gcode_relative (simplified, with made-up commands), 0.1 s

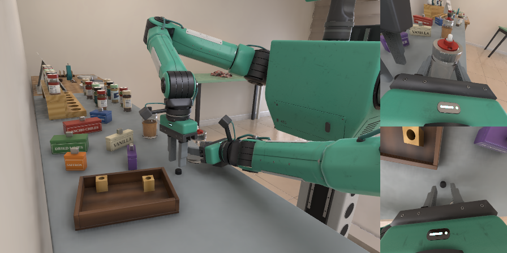R 511 -137 43, 0 1 -100, 8 -100 -1, 35. L 416 -180 46, 14 -97 -21, -99 -15 0, 58. Base. Camera 857 414 355, -55 -78 -31, -82 56 3

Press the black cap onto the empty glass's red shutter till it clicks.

T2 G91 G1 X0.0 Y0.0 Z0.0 A0.0 B0.0 C0.0 S51.8
